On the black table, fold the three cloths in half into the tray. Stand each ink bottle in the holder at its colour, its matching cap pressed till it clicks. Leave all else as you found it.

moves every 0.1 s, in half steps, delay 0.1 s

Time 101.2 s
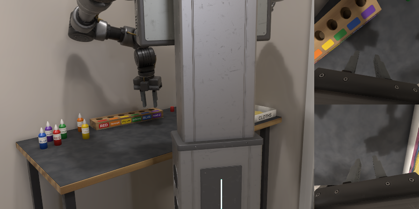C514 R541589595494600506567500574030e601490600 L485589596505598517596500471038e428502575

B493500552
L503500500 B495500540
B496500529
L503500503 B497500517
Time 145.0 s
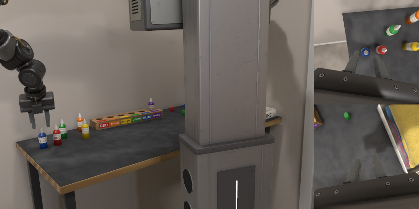C514 R551581604493598519593500536030e608482605 L391590538489593536596500528037e372483471

L496540507
L499538507
L499532504
L500524503
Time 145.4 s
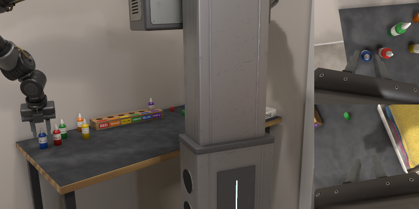C514 R551581604493598519593500536030e608482605 L390598539489593536596500529037e374489475

L500514500
hold
L500500500
hold
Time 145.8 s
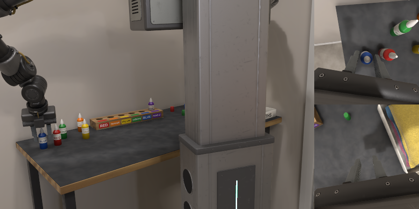C514 R551581604493598519593500536030e608482605 L390602539489593536596500528037e375491476

hold
L500500500500500500496
hold
hold
L500500500500500500496
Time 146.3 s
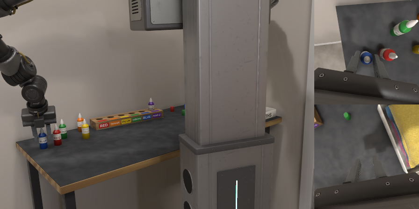C514 R551581604493598519593500536030e608482605 L390602540489593536596500528033e375491476

hold
L500500500500500500496
hold
L500498500500500500496
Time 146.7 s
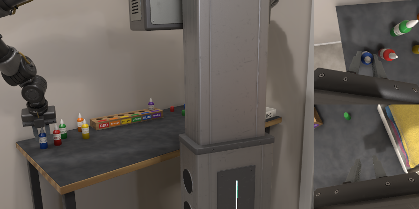C514 R551581604493598519593500536030e608482605 L390602540490593536596500528027e375491476

hold
hold
L500500500
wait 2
L501490499
L501478499
L500470500
L501468501
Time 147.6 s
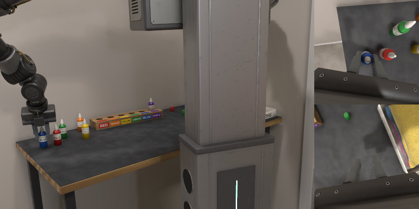C514 R551581604493598519593500536030e608482605 L390600539489593536596500528027e374490475

L500468500
L500464500
L500462500
L500462500
